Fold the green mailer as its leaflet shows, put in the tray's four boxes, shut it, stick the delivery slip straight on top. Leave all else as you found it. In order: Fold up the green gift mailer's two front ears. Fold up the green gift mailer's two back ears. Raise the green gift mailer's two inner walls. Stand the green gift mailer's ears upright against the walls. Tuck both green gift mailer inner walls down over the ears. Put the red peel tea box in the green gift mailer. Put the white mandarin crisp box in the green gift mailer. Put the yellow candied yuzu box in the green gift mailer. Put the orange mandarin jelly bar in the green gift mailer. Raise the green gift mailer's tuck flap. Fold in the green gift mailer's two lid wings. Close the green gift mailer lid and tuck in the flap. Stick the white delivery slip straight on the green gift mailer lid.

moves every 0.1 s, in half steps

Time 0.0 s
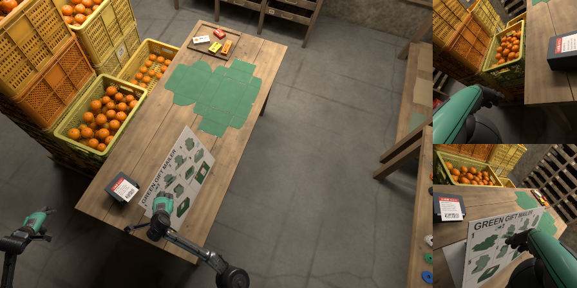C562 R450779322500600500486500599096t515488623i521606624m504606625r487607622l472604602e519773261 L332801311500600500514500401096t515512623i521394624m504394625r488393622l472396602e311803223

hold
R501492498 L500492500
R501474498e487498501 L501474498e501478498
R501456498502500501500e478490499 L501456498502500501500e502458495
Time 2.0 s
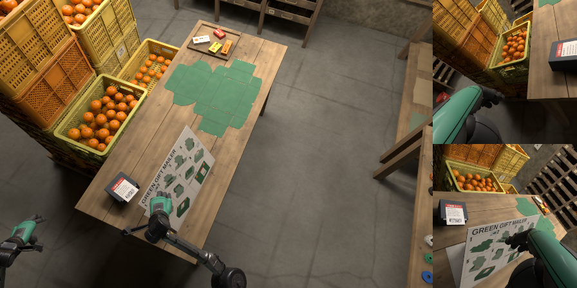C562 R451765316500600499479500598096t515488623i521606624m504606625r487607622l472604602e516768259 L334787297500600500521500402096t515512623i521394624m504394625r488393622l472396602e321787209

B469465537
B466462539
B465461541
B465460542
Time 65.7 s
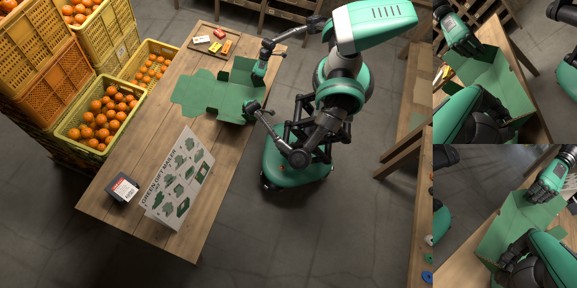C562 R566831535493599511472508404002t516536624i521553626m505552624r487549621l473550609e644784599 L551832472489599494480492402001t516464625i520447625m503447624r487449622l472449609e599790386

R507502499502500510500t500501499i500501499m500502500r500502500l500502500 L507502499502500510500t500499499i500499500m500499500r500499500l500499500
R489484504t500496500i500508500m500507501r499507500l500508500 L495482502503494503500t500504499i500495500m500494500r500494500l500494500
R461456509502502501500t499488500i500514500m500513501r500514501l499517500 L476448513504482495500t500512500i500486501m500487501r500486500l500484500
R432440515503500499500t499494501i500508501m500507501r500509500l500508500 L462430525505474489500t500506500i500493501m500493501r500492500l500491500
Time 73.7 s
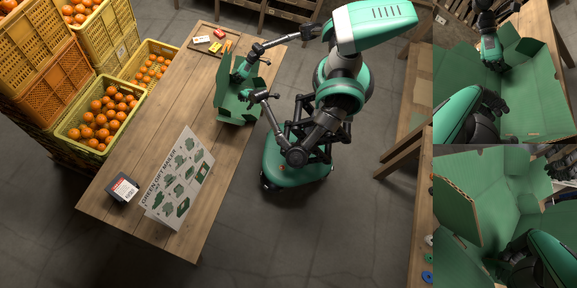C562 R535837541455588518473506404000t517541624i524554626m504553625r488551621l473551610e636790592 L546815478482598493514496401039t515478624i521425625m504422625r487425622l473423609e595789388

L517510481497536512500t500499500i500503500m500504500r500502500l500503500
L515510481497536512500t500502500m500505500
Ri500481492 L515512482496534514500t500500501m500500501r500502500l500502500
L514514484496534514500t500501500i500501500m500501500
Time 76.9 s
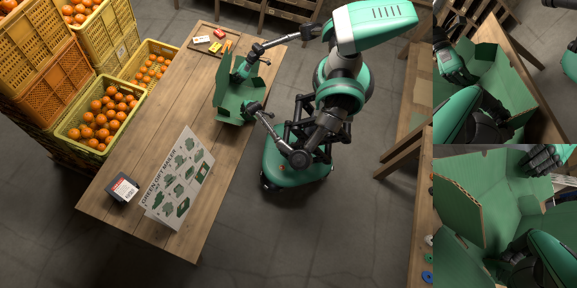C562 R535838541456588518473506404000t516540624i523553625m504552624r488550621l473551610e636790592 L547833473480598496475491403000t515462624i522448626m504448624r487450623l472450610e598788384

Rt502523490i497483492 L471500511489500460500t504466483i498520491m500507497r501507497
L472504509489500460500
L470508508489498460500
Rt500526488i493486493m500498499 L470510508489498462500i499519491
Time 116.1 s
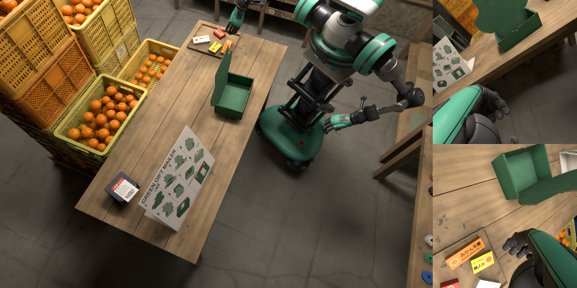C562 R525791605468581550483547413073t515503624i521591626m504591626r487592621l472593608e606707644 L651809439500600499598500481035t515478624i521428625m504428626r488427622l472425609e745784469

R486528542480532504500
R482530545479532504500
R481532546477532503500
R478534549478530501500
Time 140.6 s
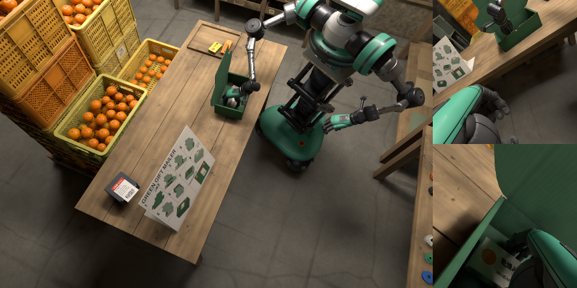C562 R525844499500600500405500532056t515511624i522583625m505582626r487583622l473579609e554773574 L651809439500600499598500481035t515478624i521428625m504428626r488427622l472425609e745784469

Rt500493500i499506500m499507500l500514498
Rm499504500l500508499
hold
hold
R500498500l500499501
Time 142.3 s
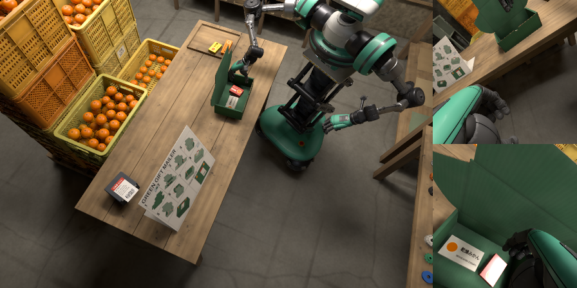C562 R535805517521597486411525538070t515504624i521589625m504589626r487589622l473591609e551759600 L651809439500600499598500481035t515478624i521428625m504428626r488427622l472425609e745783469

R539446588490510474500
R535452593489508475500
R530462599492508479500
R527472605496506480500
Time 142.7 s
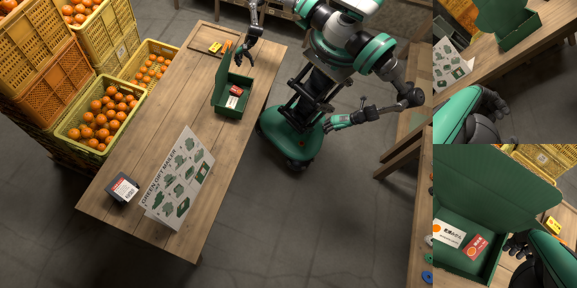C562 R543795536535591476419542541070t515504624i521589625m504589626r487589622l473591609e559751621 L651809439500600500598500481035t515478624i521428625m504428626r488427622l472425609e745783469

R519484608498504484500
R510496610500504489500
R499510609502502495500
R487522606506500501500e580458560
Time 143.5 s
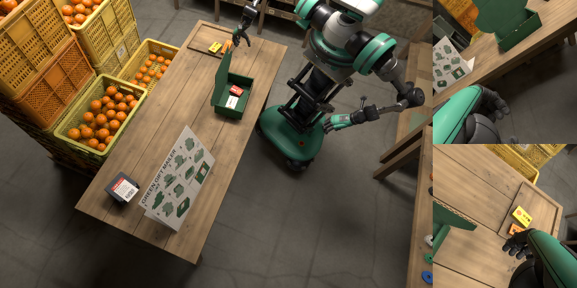C562 R539803578535592482420540546070t515504624i521589625m504589626r487589622l473591609e588733647 L651809439500600499598500481035t515478624i521428625m504428626r488427622l472425609e745784469

R443550573513500519500
R438550569512502521500
R431550565512502523500
R426546561513504524500
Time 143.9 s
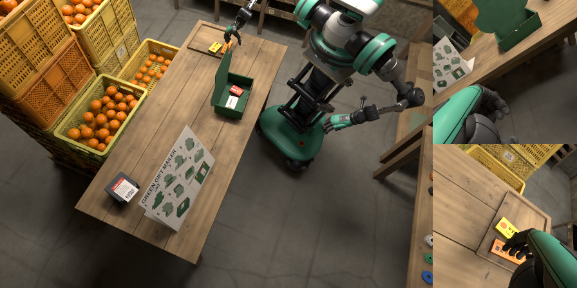C562 R525814594522597490416524549070t515504624i521589625m504589626r487589622l473591609e589731647 L651809439500600499598500481035t515478624i521428625m504428626r488427622l472425609e745784469

R420542556512506523500
R416538554510506522500e475526491
R413532553510508522500
R409526551509510519500
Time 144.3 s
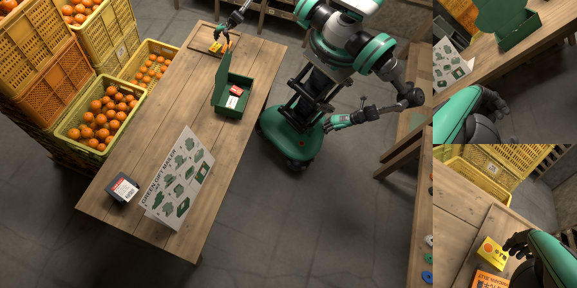C562 R508822606507600497416507554070t515504624i521589625m504589626r487589622l473591609e584735645 L651809439500600499598500481035t515478624i521428625m504428626r488427622l472425609e745784469

R431520537507508514500
R467508516
R491500500500502504500
hold
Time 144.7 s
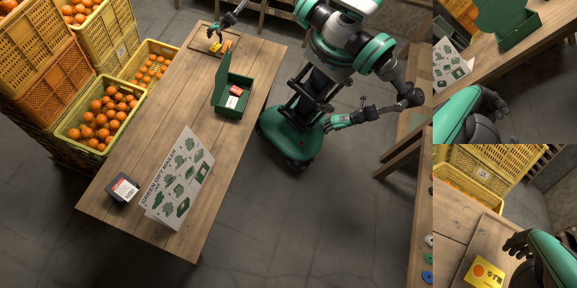C562 R498824612501600500418500557070t515504624i521589625m504589626r487589622l473591609e581737643 L651809439500600499598500481035t515478624i521428625m504428626r488427622l472425609e745784469

R501500498i500501500m500501500r500501500l500501500
R496522494t500499500i500502500m500502500
R489552486i500501500m500501500
R487572485500502500500i500501500m500501500r500501500l500501500
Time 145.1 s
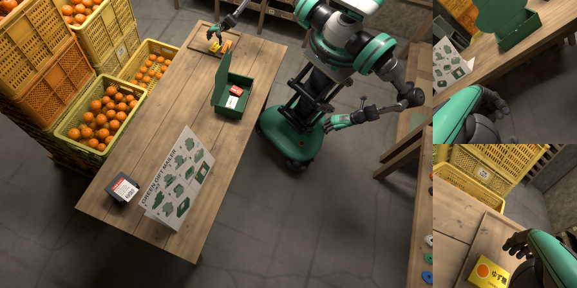C562 R497829610500600500418500557071t515504624i521590625m504590626r487590622l473591609e578740642 L651809439500600499598500481035t515478624i521428625m504428626r488427622l472425609e745784469

R490576489t500501500i500499500m500499500r500499500l500499500
R495562496t500505500i500495500m500495500r500495500l500495501
R501540498l500493501
R502520501t500505500i500495500m500495500r500495500l500494500
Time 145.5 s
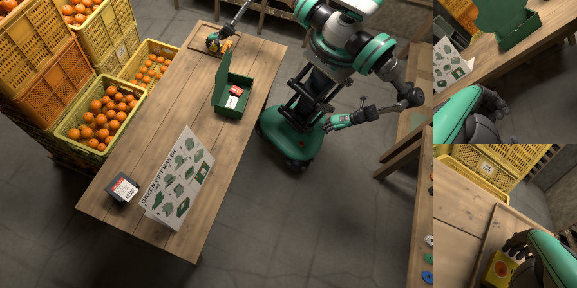C562 R496842609500600500419500558064t515507624i521586625m504586626r487586622l473586609e573746638 L651809439500600499598500481035t515478624i521428625m504428626r488427622l472425609e745784469

Rt500504500i500495500m500495500r500495500l500496500
Rt500504500i500495500m500495500r500495500l500496500
Rt500504500i500495500m500495500r500495500l499495500
Rt500504500i500495500m500494500r500495500
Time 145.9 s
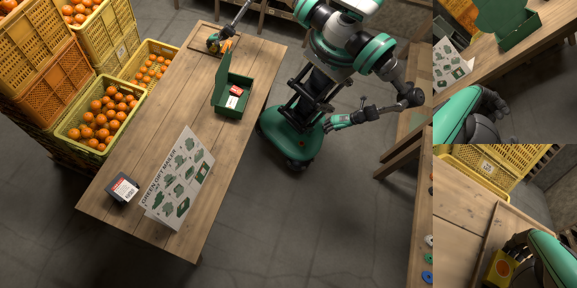C562 R496843609500600500419500558054t515512624i521580625m504581626r487581622l473580609e572746637 L651809439500600499598500481035t515478624i521428625m504428626r488427622l472425609e745784469

Rt500499500i500495500m500494500r500495500l500496500
Rt500503500i500499500m500499499r500495500
Rt500510499i500498500m500500499r500499500
Rt500517498i500496499m500499499r500499500
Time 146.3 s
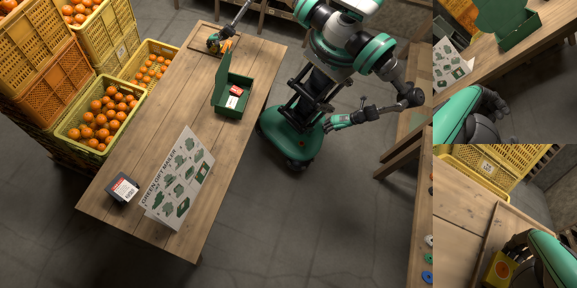C562 R496843609500600500419500558052t516511624i521578625m504578625r487577622l473576609e572746637 L651809439500600499598500481035t515478624i521428625m504428626r488427622l472425609e745784469

Rt500517498i500494499m500497499
Rt500516498i500491499m500494499l500499500
R500478500l500498500
R501446498t499515498
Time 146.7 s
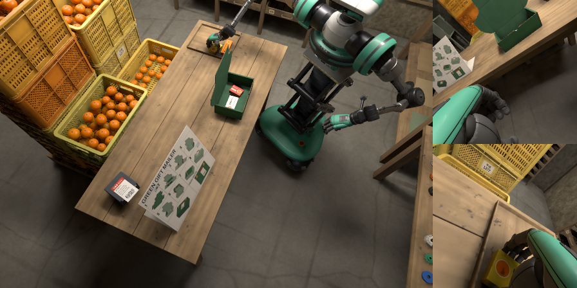C562 R496842609500600500419500558050t516514624i521578625m504578625r487578622l473575609e573745638 L651809439500600499598500481035t515478624i521428625m504428626r488427622l472425609e745784469

R512426492500494496500
R531422485501486487500
R546424475503480479500
R557426466504476476500
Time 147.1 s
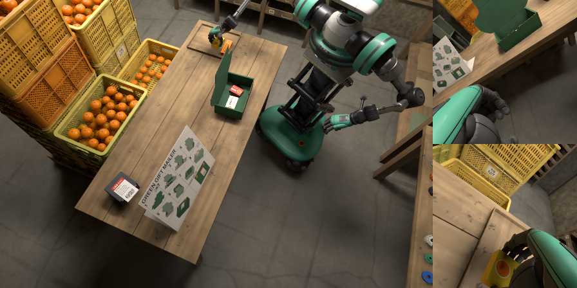C562 R502826606507600501414506551050t515513624i521578625m504578625r487578622l473575609e579738642 L651809439500600499598500481035t515478624i521428625m504428626r488427622l472425609e745784469

R564430461503472475500
R565432459503470475500
R566434455503470475500e523490513
R567436449503470475500
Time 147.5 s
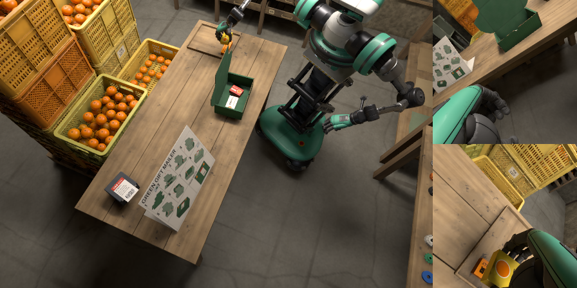C562 R516811597524597507408520532050t515513624i521578625m504578625r487578622l473574609e585734646 L651809439500600499598500481035t515478624i521428625m504428626r488427622l472425609e745784469

R566442442502470477500
R566446437501470478500
R564454430500468480500
R563460423500468480500
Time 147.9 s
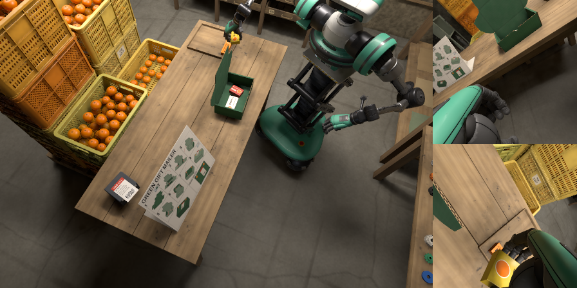C562 R530800585535593514407534512050t515513624i521578625m504578625r487578622l473574609e585734645 L651809439500600499598500481035t515478624i521428625m504428626r488427622l472425609e745784469

R560470415498468484500
R555480408497468488500
R545492404495470491500
R536502400495472496500
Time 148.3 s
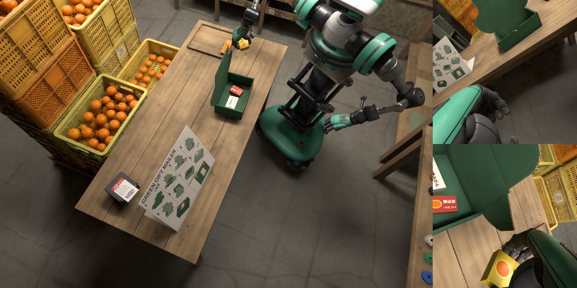C562 R542795566539590522410542490050t515513624i521578625m504578625r487578622l473574609e575740639 L651809439500600499598500481035t515478624i521428625m504428626r488427622l472425609e745784469

R528512399494472499500
R520520397492474503500
R509526397490476507500
R500532399488476508500e456540432
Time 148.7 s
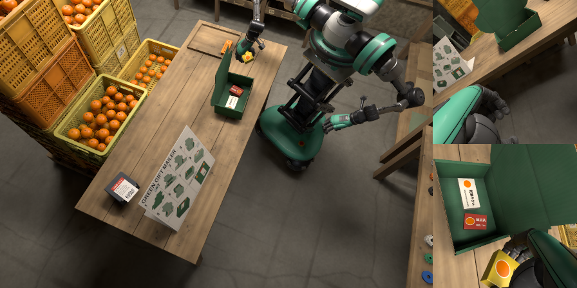C562 R546799545532591525413539470050t515513624i521578625m504578625r487578622l473574609e562750626 L651809439500600499598500481035t515478624i521428625m504428626r488427622l472425609e745784469

R491536404486478511500e466536439
R484536405485478513500e472534441
R478540407484480515500e478534446
R471538410482480516500
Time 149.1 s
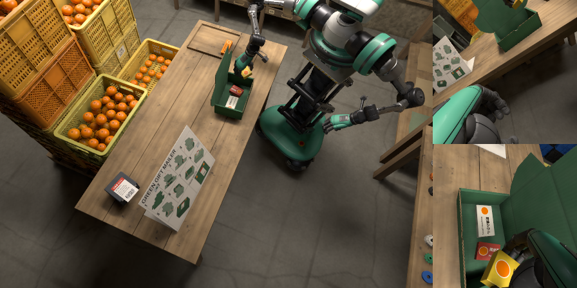C562 R542807524521596520416528453050t515513624i521578625m504578625r487578622l473574609e556758612 L651809439500600499598500481035t515478624i521428625m504428626r488427622l472425609e745784469

R464540414481480518500
R459540416478480519500
R455538416477482518500
R451536419477482518500
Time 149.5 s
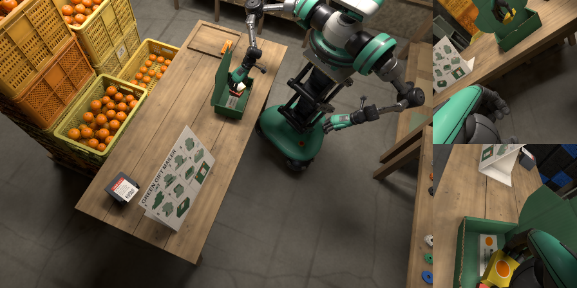C562 R534815505507599508422511439050t515513624i521578625m504578625r487578622l473574609e554765603 L651809439500600499598500481035t515478624i521428625m504428626r488427622l472425609e745784469

R463526441482486516500i499492499m501495500r501497499
R481512474490492508500
hold
hold
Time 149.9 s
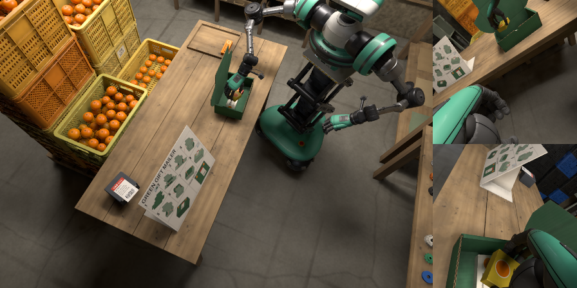C562 R529819497500600500426501433050t515513624i521578625m504578626r488578622l473574609e554768599 L651809439500600499598500481035t515478624i521428625m504428626r488427622l472425609e745784469

hold
hold
R500532500
R501564503e505516498
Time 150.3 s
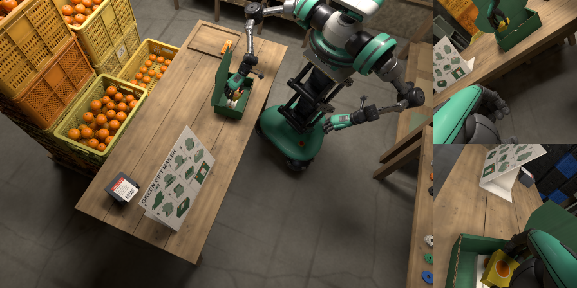C562 R528821497500600500426500433050t515513624i521578625m504578626r488578622l473574609e554768599 L651809439500600499598500481035t515478624i521428625m504428626r488427622l472425609e745784469

R503576503e506520496
R501566503
R502554501
R502536501
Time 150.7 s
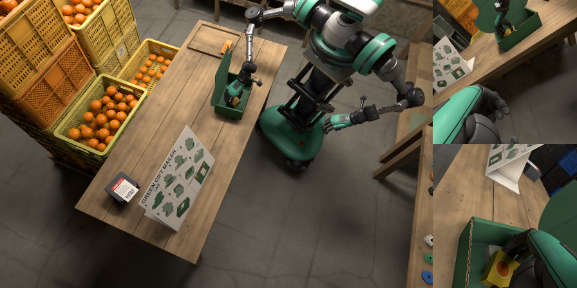C562 R529835497500600500426500433050t515513624i521578625m504578626r488578622l473574609e556773598 L651809439500600499598500481035t515478624i521428625m504428626r488427622l472425609e745784469

R502518501
R500504500
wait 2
Rt500508500i500496500m500498500r500499500
R500504500t500501500i500500501m500499500r500500501
Rt500499500i500501500m500501500r500501500l500501500
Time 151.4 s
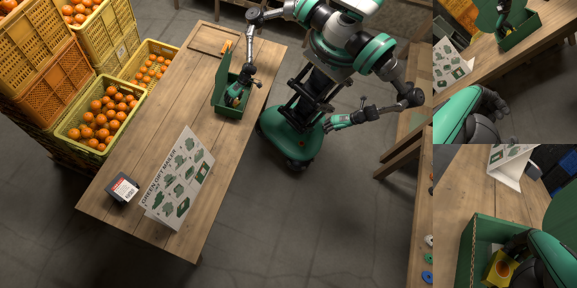C562 R529838497500600500426500433051t515512625i521578626m504578626r488578622l473574609e556774598 L651809439500600499598500481035t515478624i521428625m504428626r488427622l472425609e745784469

Rt500499500i500502500m500502500r500502500l500502500
Rt500499500i500502500m500503500r500503499l500503500
Rt500498500i500503500m500503500r500503500l500504500
Rt500493500i500508500m500509500r500508500l499514500
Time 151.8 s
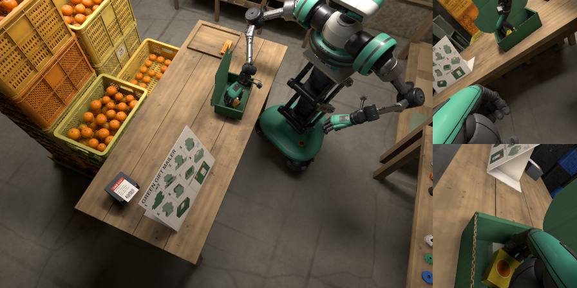C562 R529838497500600500426500433056t515510624i521581626m504581626r488581621l473578609e556774598 L651809439500600499598500481035t515478624i521428625m504428626r488427622l472425609e745784469

Rt500493500i500508500r500508500l500515499
Rt500495500l500509498
Rm500502499r500503500
hold
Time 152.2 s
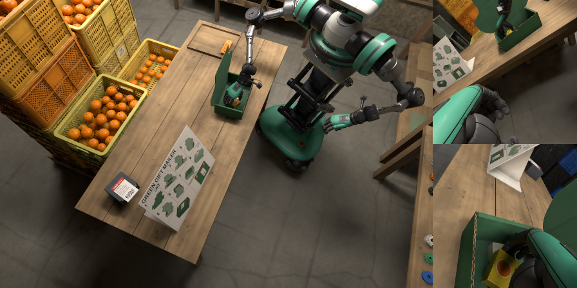C562 R529838497500600500426500433071t515504624i521589626m504589626r488590622l473591608e556774598 L651809439500600499598500481035t515478624i521428625m504428626r488427622l472425609e745784469

R500498500l500499501
R500496500
Rt500501500
R499472502l500501500
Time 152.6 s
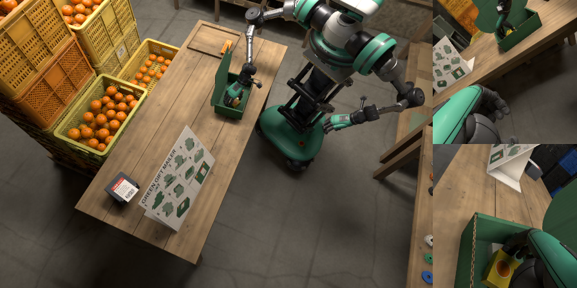C562 R529837497500600500426500433071t515504624i521589626m504590625r488590622l473590609e556774598 L651809439500600499598500481035t515478624i521428625m504428626r488427622l472425609e745784469

R499430502
R510404511500502496500t500502500i500501500m500499500r500499500
R526410529504506486500t500506500i500499500m500498500
R543428550507510479500t500501500i500502500m500499500l500499500e497458536
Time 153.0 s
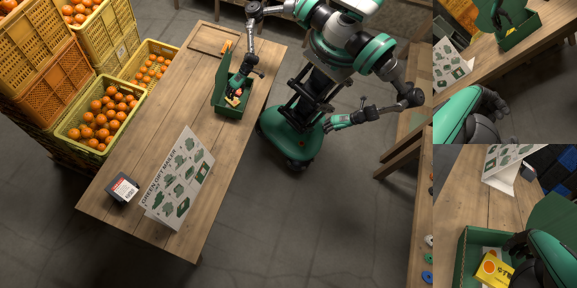C562 R533820502506600501424505435066t515507624i521589626m504588625r488589622l473591609e555768602 L651809439500600499598500481035t515478624i521428625m504428626r488427622l472425609e745784469

R554442566510512474500t500506500i500497500m500498500r500499500
R556454580513516471500t500499500i500500499r500498500l500499500
R554466588517520468500t500502500i500501500m500499500
R548474592518524471500t500498500i500498500m500499500r500498500l499501500
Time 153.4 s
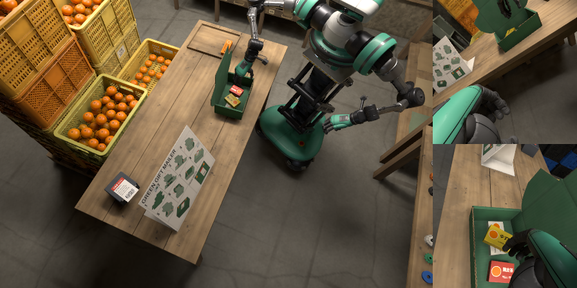C562 R545811519526596508420526447065t515509624i521589626m504587625r488587622l474586610e556760613 L651809439500600499598500481035t515478624i521428625m504428626r488427622l472425609e745784469

R543484594520526474500
R534494599521528477500t499500500m500498500r500498500l499502499
R526504604522530481500t500504500i500501500m500499500r500499500
R515514608521532488500t500511500i500498500m500497500r500498500l500500499
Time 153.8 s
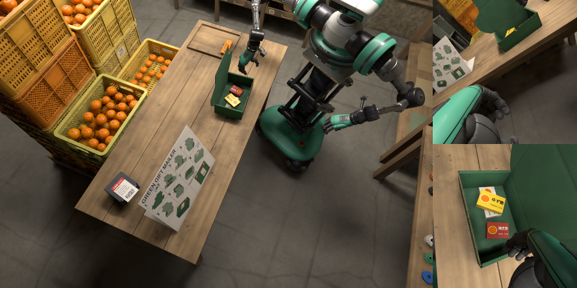C562 R552810540542590514416544469061t515510625i521587626m504586625r488586622l473585610e562753625 L651809439500600500598500481035t515478624i521428625m504428626r488427622l472425609e745784469

R503520609521532492500t500501500i500500499m500499500
R492526610521532496500t500506500i500495500m500497500r500498500l499501499
R484528609519532502500t500496500i500498500m500499500l499503499
R474528607516532509500t500498500i500498500m500498500l499502499
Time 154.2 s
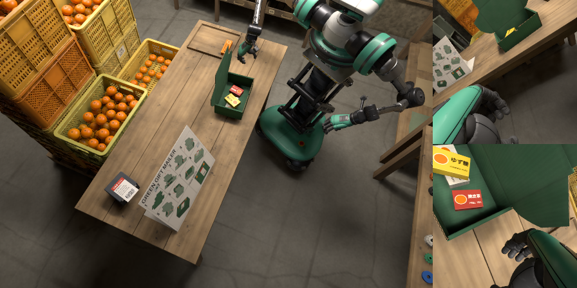C562 R550815563546588515412547496055t515514625i521583625m504583625r488584622l474582611e571743637 L651809439500600499598500481035t515478624i521428625m504428626r488427622l472425609e745784469

R466528603514530513500r500499500l499503498
R459528600510526518500i500499500e547462532
R453526599505524522500l499503499
R447520597504524526500
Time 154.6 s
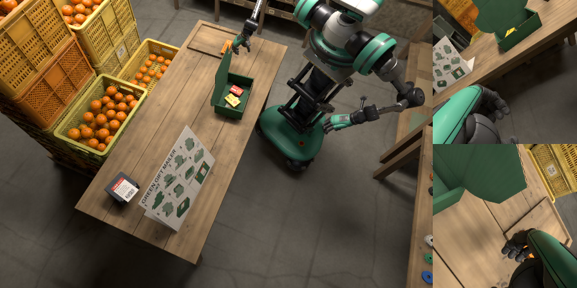C562 R541821584536592512408534517055t515512625i521582625m504582625r488583622l474582611e582734644 L651809439500600500598500481035t515478624i521428625m504428626r488427622l472425609e745784469

R445516593501522527500
R440514589498520530500
R437510590495518535500
R437504586492516536500
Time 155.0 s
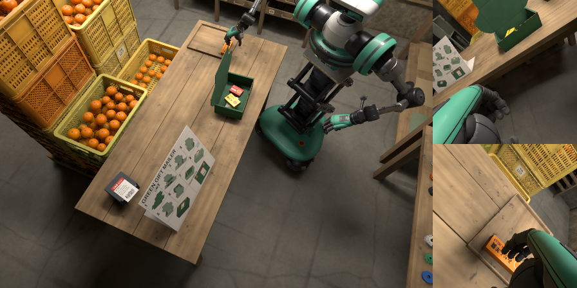C562 R527824603516599506406513530055t515512625i521582625m504582625r488583622l474581611e590727647 L651809439500600499598500481035t515478624i521428625m504428626r488427622l472425609e745784469

R437500581488514536500e534488511
R450498561489510528500e526498510
R475500531
hold
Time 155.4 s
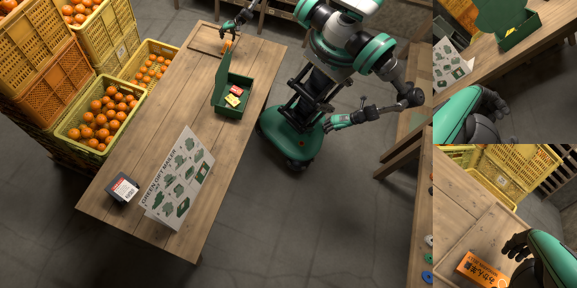C562 R518824614500600499406501535055t515512625i521582625m504582625r488583622l474581611e595725649 L651809440500600499598500481035t515478624i521428625m504428626r488427622l472425609e745784469

hold
hold
R499532497
R497566497
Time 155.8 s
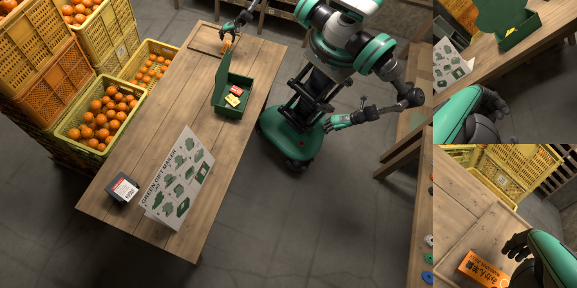C562 R518829613500600500406500535055t515512625i521582625m504582625r488583622l474581611e594726648 L651809439500600499598500481035t515478624i521428625m504428626r488427622l472425609e745784469

R497578497500502500500
R496566498
R493540501
R487514505t500503500i500497500m500497500r500497500l499507498
